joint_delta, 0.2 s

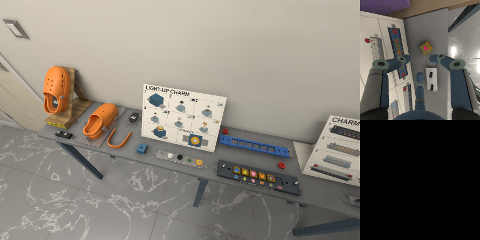R joints 53 50 74 12 30 158, 410 -562 91, 23 -28 -93, -74 57 -35, 46, tips 0 -31 146, 27 16 146, -27 15 146. Torso joints 283. Base. Camera 47 230 730, 63 17 -76, 26 -97 0

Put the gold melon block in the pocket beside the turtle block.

R514560433514489580501t500500500i500500500m500500500 B500500500
